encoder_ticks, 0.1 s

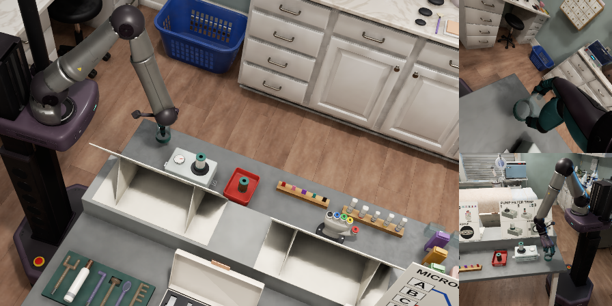R joints -28 47 -16 116 -106 -51 24, 366 199 953, 1 0 -100, -30 95 0, 46, tips 14 17 124, 25 78 125, 6 78 125, -10 40 60, -21 39 54. Torso joints 830. Base. Camera 799 -988 2514, -8 59 -80, 96 27 10
1724,2578,1869,3363,845,1469,2324,46,14,17,124,25,78,125,6,78,125,-10,40,60,-21,39,54,830,0,0,2048

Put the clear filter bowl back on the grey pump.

1695,2444,1829,3417,824,1473,2460,32,20,59,109,22,54,119,6,58,118,-10,41,57,-21,40,52,830,0,0,2048
